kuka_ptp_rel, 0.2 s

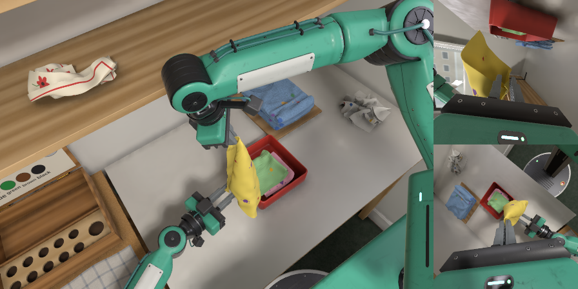R joints 134 -3 -101 78 131 -109 24, 462 77 418, -2 -35 -94, -79 58 -20, 2. L joints 43 63 -61 127 142 -19 -77, 464 87 175, 21 -97 -7, 98 21 0, 19. Torso joints 554. Base. Camera 134 279 938, 52 -26 -81, -53 -84 -7

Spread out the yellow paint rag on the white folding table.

R: PTP_REL {A1 0.03, A2 -0.01, A3 0.01, A4 -0.06, A5 0.01, A6 -0.05, A7 -0.03}
R: GRIP(0.0)
L: PTP_REL {A1 0.22, A2 0.06, A3 -0.19, A4 0.03, A5 0.21, A6 0.06, A7 -0.12}
